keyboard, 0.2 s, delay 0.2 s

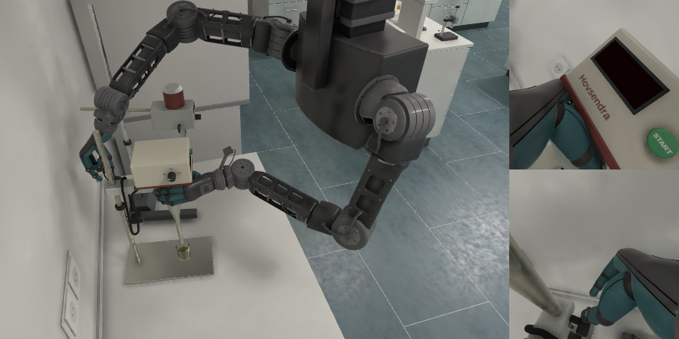R -457 764 885, 28 89 -35, -96 25 -13, 14, tips 15 24 126, 15 61 125, 7 44 74, -10 40 66. L -263 768 866, -92 8 38, 38 0 93, 96, tips 7 10 122, 17 -106 124, 3 -100 125, -13 -101 121. Base. Camera 1138, -1 64 76, 100 1 0

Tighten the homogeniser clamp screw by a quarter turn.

R> f4 x14 thumb 1 3 -1 L> x13
